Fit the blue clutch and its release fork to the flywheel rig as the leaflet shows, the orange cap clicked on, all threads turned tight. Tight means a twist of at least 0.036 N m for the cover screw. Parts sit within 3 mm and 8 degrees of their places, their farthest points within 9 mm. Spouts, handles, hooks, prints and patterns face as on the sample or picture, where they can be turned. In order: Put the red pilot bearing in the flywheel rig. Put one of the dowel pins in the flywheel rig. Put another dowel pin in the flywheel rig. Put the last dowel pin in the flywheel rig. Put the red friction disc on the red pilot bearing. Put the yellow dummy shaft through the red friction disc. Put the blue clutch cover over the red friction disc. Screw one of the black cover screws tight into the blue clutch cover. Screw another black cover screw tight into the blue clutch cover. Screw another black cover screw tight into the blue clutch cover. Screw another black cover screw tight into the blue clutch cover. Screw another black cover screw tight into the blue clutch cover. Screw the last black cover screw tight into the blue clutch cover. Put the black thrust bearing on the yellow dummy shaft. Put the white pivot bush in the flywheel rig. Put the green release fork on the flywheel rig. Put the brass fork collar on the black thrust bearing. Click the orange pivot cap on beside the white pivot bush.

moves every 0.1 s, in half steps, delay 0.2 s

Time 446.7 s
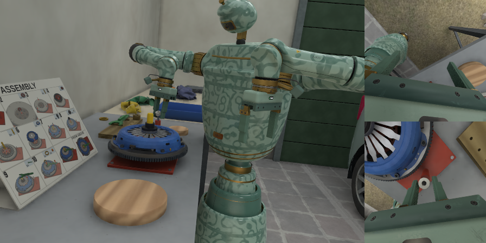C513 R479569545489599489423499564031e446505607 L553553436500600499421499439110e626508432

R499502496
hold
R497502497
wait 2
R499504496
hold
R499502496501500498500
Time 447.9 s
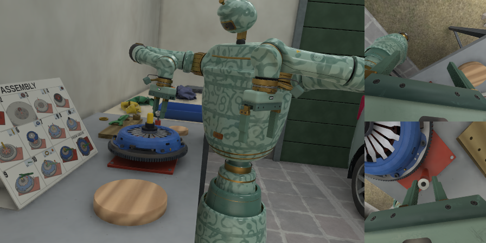C513 R479569545493600493423499564031e446504605 L553553436500600499421499439110e626508432

R500490494532500474500
R498492494532500474500
R498494494529500477500
R498494492526500480500
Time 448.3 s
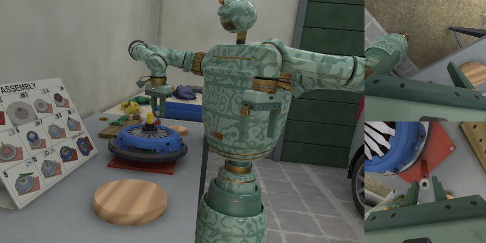C513 R479567545511598515423499563031e447501598 L553553436500600499421499439110e626508432

R498498494515500487500
hold
hold
hold
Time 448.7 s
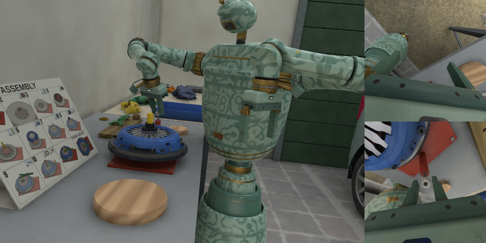C513 R479565544523593529423500563031e447500593 L553553436500600499421499439110e626508432

R499502496500500500469 L499504496
hold
hold
hold
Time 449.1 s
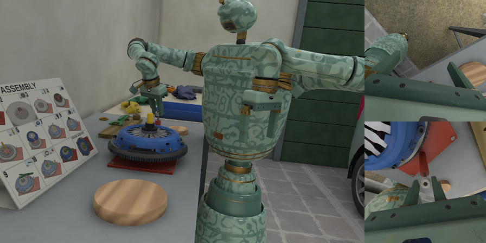C513 R479566544523593528423500563021e447500593 L553553436500600499421499439110e626508432

R499502496495500505500
R499502496485500513500
R499502496476500519500
R499502496472500520500
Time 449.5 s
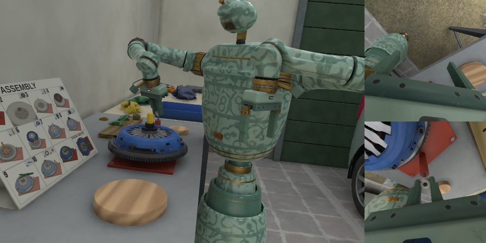C513 R479565544519595524423499563021e447500595 L553553436500600499421499439110e626508432

R499502496474500520500
R499502496474500520500
R499506496482500516500
R499510496491500507500
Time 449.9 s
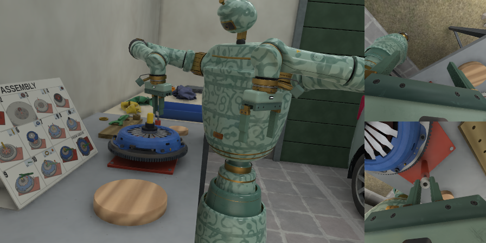C513 R479565544503600504423500563021e447500602 L553553436500600499421499439110e626508432

R499512496
hold
hold
hold
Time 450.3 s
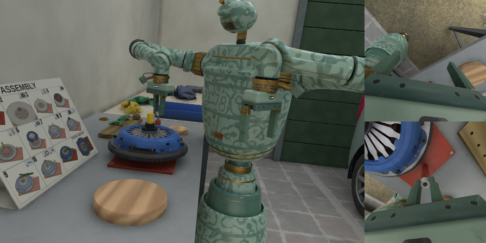C513 R479566544500600500423500563021e447501604 L554553436500600499421499439110e626508432

R499512496
R499518496
R499522496
R499524496
R499526496
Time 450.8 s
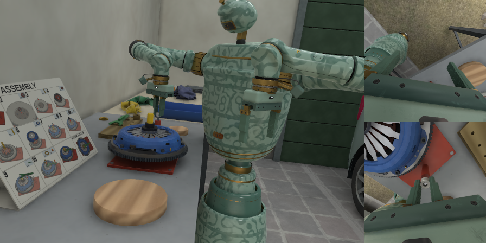C513 R479567544500600500423500563021e446502604 L554553437500600499421499439110e626508432

R499526496
R499524496
R499522496e498524530
hold
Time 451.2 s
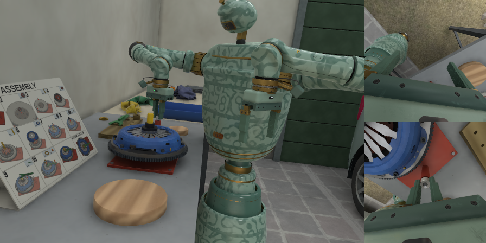C513 R479571544500600500423500563021e446504603 L554553437500600499421499439110e626508432

hold
hold
R499508496
R499504496500500500511
hold
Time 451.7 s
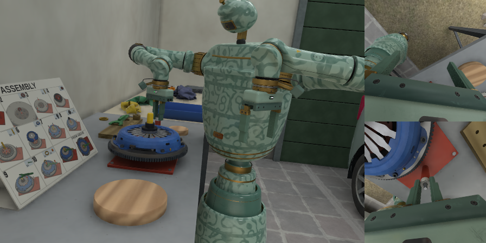C513 R479571544500600500423500563021e446505604 L554553436500600499421499439110e626508432

hold
R499502496502500499500
R499500496
R499494496
R499486496
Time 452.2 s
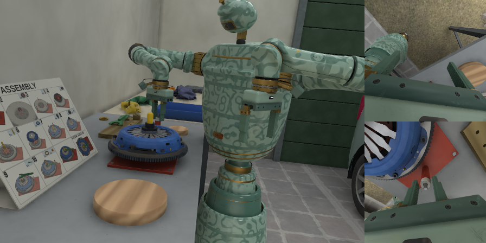C513 R479572544500600500423500563032e446505604 L553553436500600499421499439110e626508432

R499470498
R496458501
R486456516500492500500
R472462535500484500500
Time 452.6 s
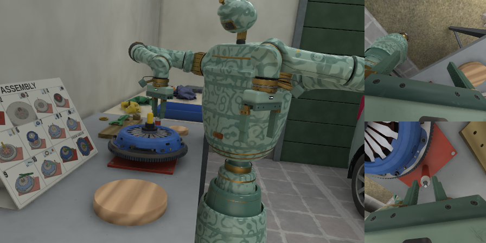C513 R478567544500600500423500563032e447501605 L553553436500600499421499439110e626508432

R454480559502480499500
R440500577502478499500
R436514584502478499500
R435520587500478500500
